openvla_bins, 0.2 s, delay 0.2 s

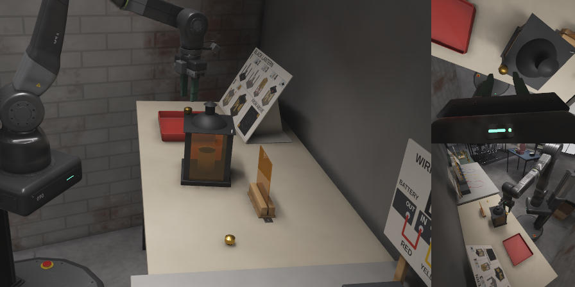R -84 -152 1500, -8 91 42, 62 37 -69, 42. Base. Camera 738, 8 -91 -42

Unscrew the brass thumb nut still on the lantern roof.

128 141 134 128 128 128 97 128 128 128
